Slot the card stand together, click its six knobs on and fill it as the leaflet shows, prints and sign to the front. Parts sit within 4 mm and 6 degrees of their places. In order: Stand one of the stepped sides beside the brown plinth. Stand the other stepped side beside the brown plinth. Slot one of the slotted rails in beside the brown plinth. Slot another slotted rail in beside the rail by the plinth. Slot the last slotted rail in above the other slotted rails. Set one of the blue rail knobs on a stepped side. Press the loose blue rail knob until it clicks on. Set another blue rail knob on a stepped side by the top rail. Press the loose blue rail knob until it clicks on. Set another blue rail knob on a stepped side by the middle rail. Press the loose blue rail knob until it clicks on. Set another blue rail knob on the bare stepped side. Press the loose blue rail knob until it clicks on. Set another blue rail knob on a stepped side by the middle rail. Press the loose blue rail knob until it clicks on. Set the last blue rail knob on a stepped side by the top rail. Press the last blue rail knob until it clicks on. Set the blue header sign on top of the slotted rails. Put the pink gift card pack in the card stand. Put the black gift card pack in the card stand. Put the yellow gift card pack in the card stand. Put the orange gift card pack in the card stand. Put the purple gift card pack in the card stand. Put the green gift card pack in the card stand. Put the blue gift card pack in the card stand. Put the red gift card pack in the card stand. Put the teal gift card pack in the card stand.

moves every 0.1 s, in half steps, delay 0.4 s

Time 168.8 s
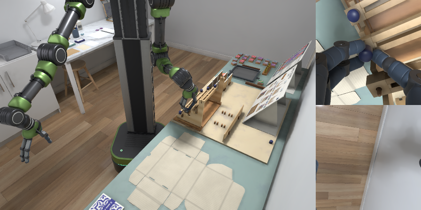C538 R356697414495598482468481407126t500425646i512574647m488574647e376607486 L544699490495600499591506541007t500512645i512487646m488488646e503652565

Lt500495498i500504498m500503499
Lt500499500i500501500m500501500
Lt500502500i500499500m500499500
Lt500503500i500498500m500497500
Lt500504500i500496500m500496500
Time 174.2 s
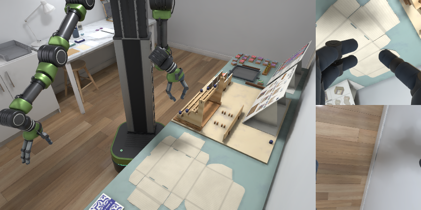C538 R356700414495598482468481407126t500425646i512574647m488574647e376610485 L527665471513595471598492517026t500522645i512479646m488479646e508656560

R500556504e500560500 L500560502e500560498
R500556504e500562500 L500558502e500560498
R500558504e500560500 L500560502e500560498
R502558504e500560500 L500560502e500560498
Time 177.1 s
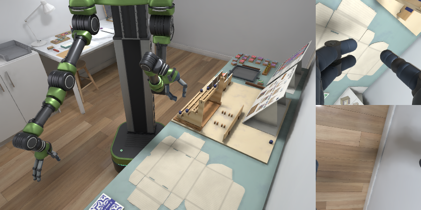C538 R356733414495598482468481407126t500425646i512574647m488574647e376644485 L529659470540588477591458497029t500524645i512478646m488477646e503687532

R502496506 L599490432479510520500
L609532427490514523500
L613556427500514526500
L613568429510512529500
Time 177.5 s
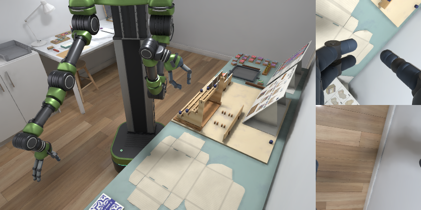C538 R356734414495598482468481407126t500425646i512574647m488574647e376644485 L534638465544586474589456506029t500524645i512478646m488477646e499679509

L613574433516508531500
L614574441521506532500
L614574449523504532500
L615576455520504524500
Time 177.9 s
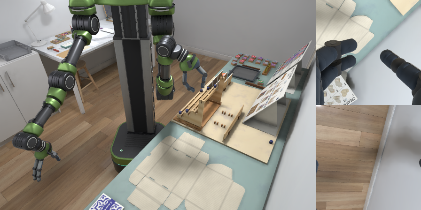C538 R356733414495598482468481407126t500425646i512574647m488574647e376645486 L550639453533588466594467504029t500524645i512478646m488477646e512676503

L617578461515508515500
L620580466510510505500
L622580472508512501500
L623582480508514497500
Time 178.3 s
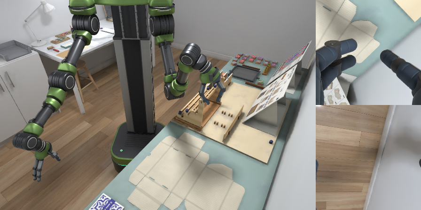C538 R356734414495598482468481407126t500425646i512574647m488574647e376645486 L567650443516596476598483497029t500524645i512478646m488477646e526673501

L623582486508514497500
L624582494506514496500
L624582500506514496500
L625580508506514496500
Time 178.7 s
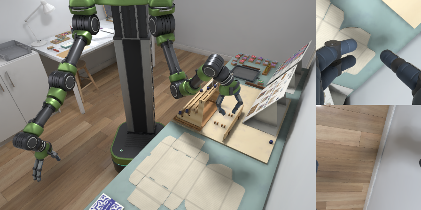C538 R356733414495598482468481407126t500425646i512574647m488574647e376645486 L586662437509598483599490492029t500524645i512478646m488477646e535670502

L626580514506514496500
L624578522506512496500
L624578526506512496500
L623578532506512496500
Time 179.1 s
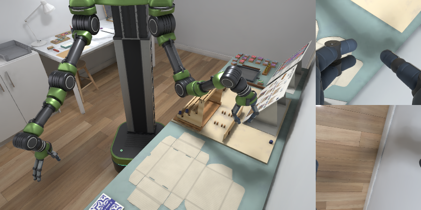C538 R356733414495598482468481407126t500425646i512574647m488574647e376645486 L606675435509599487598489484029t500524645i512478646m488477646e542669504

L621576536506512496500
L618580541506512496500
L612584541506512496500
L597590538504510496500
